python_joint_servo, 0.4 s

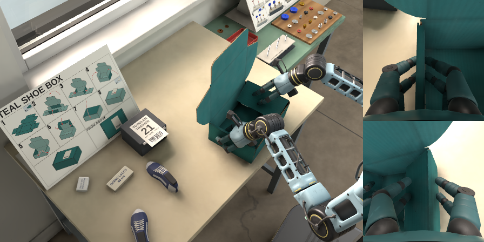R joints -3 8 -15 115 13 -69 114, 497 -117 856, 59 29 -76, 1 -94 -35, 45, tips 18 -31 130, 19 30 130, -19 34 131, -19 -35 131. L joints 3 4 -27 103 -14 -73 118, 510 111 819, 59 4 -80, 1 -100 -4, 6, tips 18 8 129, 19 -14 130, -19 -13 130, -19 9 128. Torso joints 733. Base. Camera 197 792 1866, 36 -50 -79, -80 -60 1
right.servo_j([-0.052, 0.134, -0.258, 2.002, 0.225, -1.208, 1.984])
right.gripper.move(0.045)
right.move_thumb(0.018, -0.031, 0.130)
right.move_index(0.019, 0.030, 0.130)
right.move_middle(-0.019, 0.034, 0.131)
right.move_ring(-0.019, -0.035, 0.131)
left.servo_j([0.053, 0.067, -0.465, 1.803, -0.244, -1.271, 2.064])
left.gripper.move(0.006)
left.move_thumb(0.018, 0.008, 0.129)
left.move_index(0.019, -0.014, 0.130)
left.move_middle(-0.019, -0.013, 0.130)
left.move_ring(-0.019, 0.009, 0.128)
torso.move(0.733)
base.move(0.000, 0.000, 0.000)

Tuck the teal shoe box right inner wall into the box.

right.servo_j([0.051, 0.117, -0.351, 1.901, 0.071, -1.356, 1.989])
right.gripper.move(0.031)
right.move_thumb(0.018, -0.023, 0.129)
right.move_index(0.019, 0.021, 0.129)
right.move_middle(-0.019, 0.022, 0.129)
right.move_ring(-0.019, -0.022, 0.129)
left.servo_j([0.047, 0.070, -0.466, 1.803, -0.247, -1.255, 2.069])
left.gripper.move(0.000)
left.move_thumb(0.018, 0.005, 0.127)
left.move_index(0.019, -0.008, 0.128)
left.move_middle(-0.019, -0.008, 0.128)
left.move_ring(-0.019, 0.004, 0.126)
